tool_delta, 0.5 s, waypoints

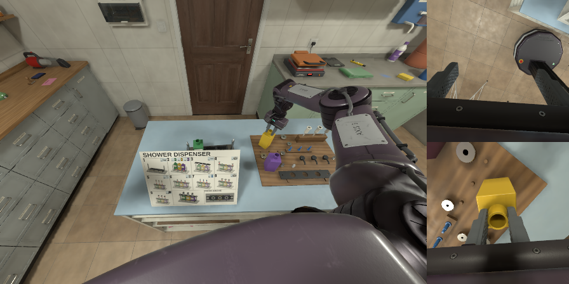R 333 620 558, 0 100 0, -67 0 75, 26. L -543 297 37, 0 100 0, 95 0 30, 110. Base. Head -17 52. Camera 754, 0 79 61, 100 0 0

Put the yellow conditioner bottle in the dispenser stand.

R576545399500501562474 L500500500 B500500500 E501500
